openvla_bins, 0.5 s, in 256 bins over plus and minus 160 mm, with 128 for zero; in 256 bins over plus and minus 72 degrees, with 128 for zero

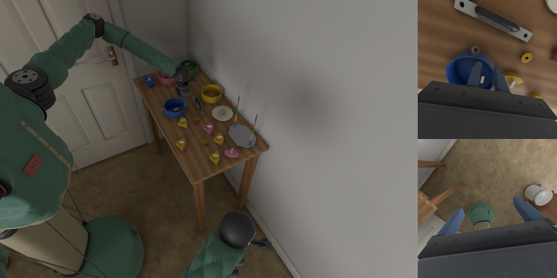R 61 345 755, -2 63 78, 6 78 -63, 110. L -149 -223 1529, -1 62 78, 47 69 -54, 26. Base. Camera 1129, 2 -63 -78

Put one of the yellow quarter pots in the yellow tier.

128 128 128 128 128 128 255 124 189 84 127 129 129 61 128 128 128
